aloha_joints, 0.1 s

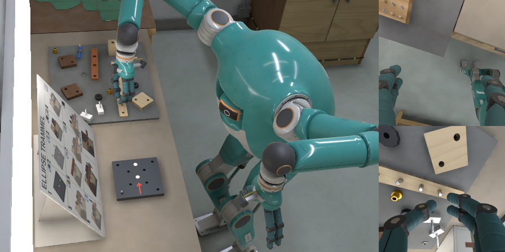R joints 119 94 -90 132 95 -65 -36, 434 -232 57, 17 17 -97, -16 98 14, 16, tips 0 -18 145, 12 16 147, -12 15 146. L joints 68 132 -30 106 -53 95 -77, 353 463 238, 0 0 -100, 0 -100 0, 126, tips 0 75 145, 12 -74 147, -12 -74 147. Torso joints 376. Base. Camera 929 986 1339, -37 -57 -73, -89 46 9
[1.188, 2.309, -0.527, 1.859, -0.924, 1.656, -1.352, 1.00, 0.000, 0.075, 0.145, 0.012, -0.074, 0.147, -0.012, -0.074, 0.147, 2.083, 1.648, -1.577, 2.297, 1.662, -1.134, -0.626, 0.13, 0.000, -0.018, 0.145, 0.012, 0.016, 0.147, -0.012, 0.015, 0.146, 0.376, 0.000, 0.000, 0.000]

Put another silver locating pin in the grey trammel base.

[1.187, 2.308, -0.527, 1.858, -0.924, 1.656, -1.352, 1.00, 0.000, 0.075, 0.145, 0.012, -0.074, 0.147, -0.012, -0.074, 0.147, 2.069, 1.641, -1.582, 2.295, 1.645, -1.122, -0.621, 0.13, 0.000, -0.017, 0.145, 0.012, 0.017, 0.147, -0.012, 0.015, 0.146, 0.376, 0.000, 0.000, 0.000]
